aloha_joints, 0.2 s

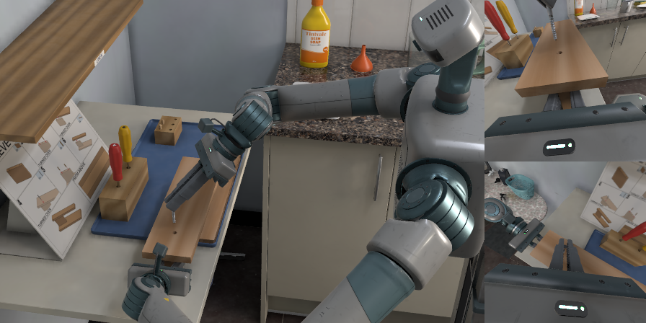R joints 71 13 -67 120 -141 97 61, 614 86 184, 63 32 -71, 46 -89 0, 8. L joints 49 46 -60 93 -58 52 -70, 610 103 31, 4 -91 -41, -100 -4 0, 18. Torso joints 740. Base. Camera 201 1258 1136, 18 -81 -56, -98 -21 0
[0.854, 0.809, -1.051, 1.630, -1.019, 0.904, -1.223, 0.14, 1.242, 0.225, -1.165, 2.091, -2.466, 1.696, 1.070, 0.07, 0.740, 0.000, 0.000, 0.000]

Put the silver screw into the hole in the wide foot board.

[0.853, 0.809, -1.052, 1.627, -1.019, 0.907, -1.225, 0.00, 1.233, 0.201, -1.182, 2.079, -2.488, 1.690, 1.077, 0.00, 0.740, 0.000, 0.000, 0.000]
